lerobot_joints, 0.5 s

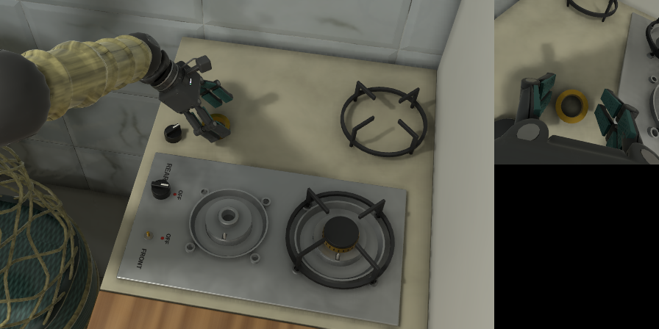R joints 125 0 55 116 65 55 116, 655 205 36, 62 13 -78, 19 -98 -1, 80. Torso joints 524. Camera 923 -630 1156, -13 54 -83, 97 24 0
{"j1.pos": 124.9, "j2.pos": 0.3, "j3.pos": 55.2, "j4.pos": 115.7, "j5.pos": 64.9, "j6.pos": 54.8, "j7.pos": 115.9, "grip.pos": 71, "t1.pos": 524.5}

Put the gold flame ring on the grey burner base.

{"j1.pos": 124.1, "j2.pos": 0.0, "j3.pos": 54.8, "j4.pos": 115.6, "j5.pos": 63.8, "j6.pos": 54.9, "j7.pos": 116.7, "grip.pos": 71, "t1.pos": 524.6}
